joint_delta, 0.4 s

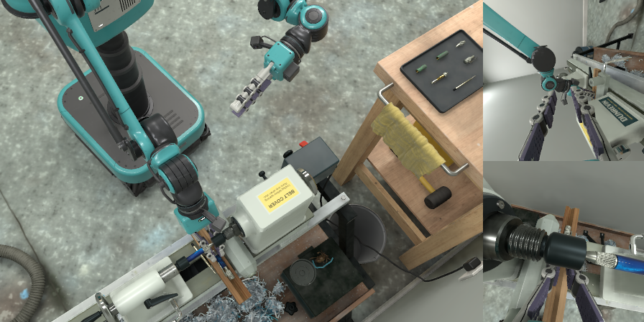R joints 7 68 132 -1 58 2, 832 -284 41, 52 -8 -85, -15 -99 0, 10. L joints 2 55 136 75 88 3, 666 -50 245, 6 -96 -26, -6 26 -96, 30. Torso joints 303. Camera 1027 -471 1198, -25 32 -91, 70 71 5

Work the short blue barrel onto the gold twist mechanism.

R500501498500501500510
